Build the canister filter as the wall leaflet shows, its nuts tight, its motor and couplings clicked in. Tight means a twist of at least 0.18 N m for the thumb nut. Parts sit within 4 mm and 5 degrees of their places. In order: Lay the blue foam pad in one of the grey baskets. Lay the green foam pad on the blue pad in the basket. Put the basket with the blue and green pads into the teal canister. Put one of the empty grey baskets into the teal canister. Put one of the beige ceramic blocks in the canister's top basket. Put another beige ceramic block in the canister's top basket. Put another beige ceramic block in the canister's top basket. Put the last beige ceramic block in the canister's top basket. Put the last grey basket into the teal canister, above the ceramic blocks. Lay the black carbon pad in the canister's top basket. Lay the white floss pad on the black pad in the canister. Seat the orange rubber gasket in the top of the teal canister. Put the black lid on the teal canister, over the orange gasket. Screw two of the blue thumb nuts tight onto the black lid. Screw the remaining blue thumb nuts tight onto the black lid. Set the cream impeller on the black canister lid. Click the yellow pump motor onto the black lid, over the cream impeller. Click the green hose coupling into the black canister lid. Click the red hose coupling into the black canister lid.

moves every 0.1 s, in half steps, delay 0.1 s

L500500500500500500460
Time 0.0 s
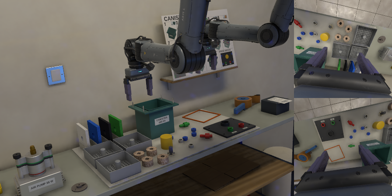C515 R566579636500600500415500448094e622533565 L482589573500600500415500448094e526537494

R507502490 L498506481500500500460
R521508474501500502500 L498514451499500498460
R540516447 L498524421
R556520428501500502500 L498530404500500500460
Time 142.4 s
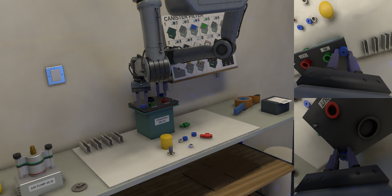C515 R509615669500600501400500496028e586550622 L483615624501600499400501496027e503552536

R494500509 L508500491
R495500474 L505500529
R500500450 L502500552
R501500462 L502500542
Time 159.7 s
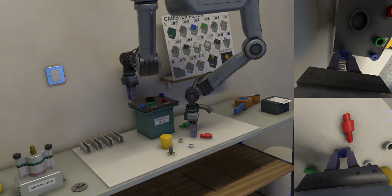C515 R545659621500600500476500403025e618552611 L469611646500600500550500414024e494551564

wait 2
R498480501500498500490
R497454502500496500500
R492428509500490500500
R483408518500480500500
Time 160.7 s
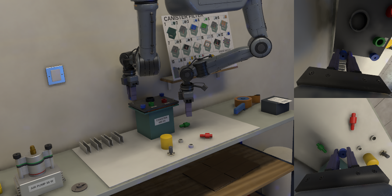C515 R539627627500600500505500400025e625550611 L469611646500600500550500414024e494551564

R461412545502458499500
R453428556502456499500
R447454569500458500500
R448476570499462498500
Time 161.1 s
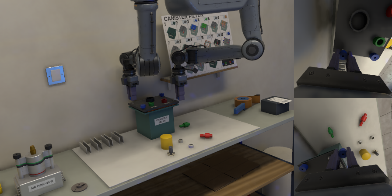C515 R530612637500600501534501406025e616552607 L469611646500600500550500414024e494551564

R463494551499472498500
R479506529500484500500
R493508510
hold
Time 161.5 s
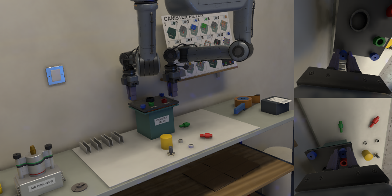C515 R523611647501600500550500414025e603553610 L469611646500600500550500414024e494551564

R500500500498500501500
hold
R500500500500500500500
hold
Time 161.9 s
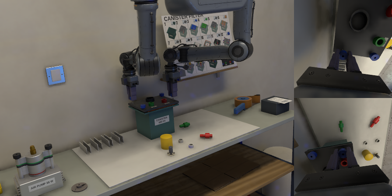C515 R523611647500600499550500414025e603553610 L469611646500600500550500414024e494551564

R502502499 L500504500
R502506496 L500508500
R502512496 L502512499
R502516499 L500516500
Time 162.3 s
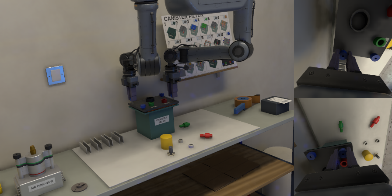C515 R523612646500600500550500414025e603553610 L469612646500600500550500414024e495551564

R501516502 L501516502
R500514500 L502514499
L500506500
hold
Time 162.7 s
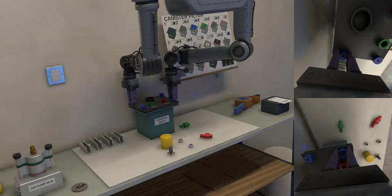C515 R523615646500600500550500414025e604553612 L469615646500600500550500414024e497551565

hold
R500500500500500500510 L500500500500500500510
L500500500500500500503
R493500498 L508502504
R480502493 L520502507
R473502488501498502503 L527502512
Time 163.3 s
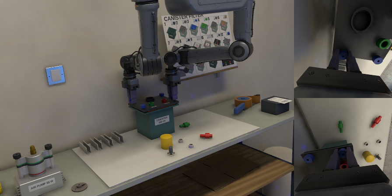C515 R521615646500600500550500414034e603553612 L471615647500600500550500414027e497551565

R489502489 L510502510
R516500498 L487500500
R541500517 L461500482
R541500524 L458500474
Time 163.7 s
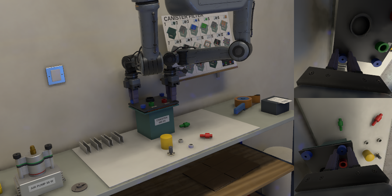C515 R522615645500600501551501414028e603553613 L470615647501600500550499414027e498551566

R521500517 L478500481
R488500501 L512500499
R461500485 L539500518
R459500476 L543500523
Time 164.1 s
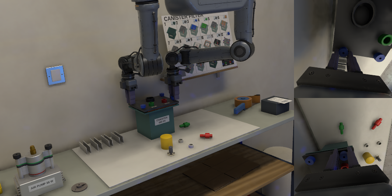C515 R523615646500600500551500414028e604553612 L469615646500600500551500414027e497551565

R479498483 L522500519
R509500498 L491500502
R539500518 L461500482
R542502526 L456500476
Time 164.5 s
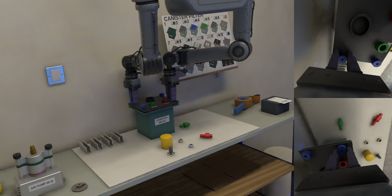C515 R522615645500600501551501414028e603553613 L470615647500600500550500414027e498551566

R519502518 L478500481
R488500501 L510500500
R461498482 L539500518
R457498477 L543500523
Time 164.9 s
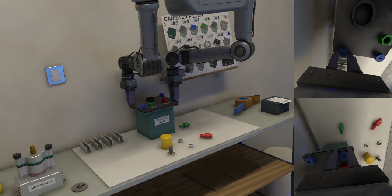C515 R524615647500600500551500414028e605553612 L468615645500600500551500414027e497551564

R479498483 L522500519
R509498498 L491500502
R539500518 L461500482
R541502524 L457500477
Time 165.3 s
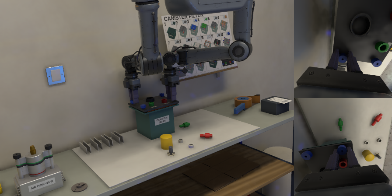C515 R524615646500600501551501414028e605553612 L469615646501600500550499414027e497551566

R519502518 L479500483
R490500503 L512500499
R461500482 L538500516
R456498476 L541500524
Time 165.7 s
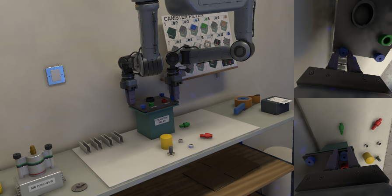C515 R524615647500600500551500414028e605553612 L468615645500600500551500414027e497551564

R478498484 L522500519
R510500500 L491500502
R539500518 L461500482
R538500524 L456500476
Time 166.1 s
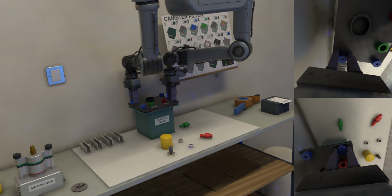C515 R524615646500600500551500414028e605553612 L469615646501600500550499414027e497551566

R518500517 L477500483
R488500501 L509500498
R459500483 L539500518
R457500477 L544500524
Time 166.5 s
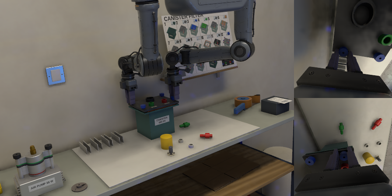C515 R524615647500600500551500414028e605553612 L468615645500600500551500414027e497551564

R479498483 L522500519
R509498498 L491500502
R539500518 L461500482
R541500524 L456500476
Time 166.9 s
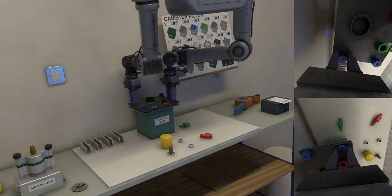C515 R522615645500600500551501414028e603553613 L470615647501600500550499414027e498551567

R519502518 L478498481
R488500501 L509498498
R461500482 L539500518
R456500478 L544502524
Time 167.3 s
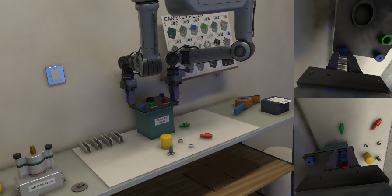C515 R524615647500600500551500414028e605553612 L468615645500600500551500414027e497551564

R477498487 L524502515
L506500505
hold
R499500498
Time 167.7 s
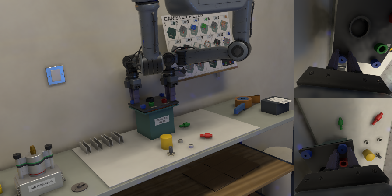C515 R520615644500600500551500414028e602553613 L472615648500600500550500414027e498551567

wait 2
R503500498 L497500502
R509500498 L491500502
R527500509 L474500489
R541500521 L457500477
